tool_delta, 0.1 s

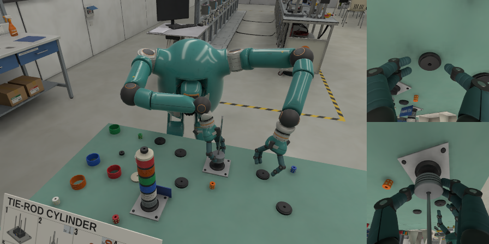R 152 682 798, 32 93 -19, 50 1 86, 46, tips 0 -32 145, 12 32 146, -12 32 146. L 353 711 757, -24 96 -13, 50 1 -87, 65, tips 0 42 141, 12 -40 142, -12 -40 142. Base. Camera 746, 0 54 84, 100 -1 0

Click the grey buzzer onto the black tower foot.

R506501514500500500485t500534487i500470490m500470490 L500500500500500500501t500500500i500500500m500500500
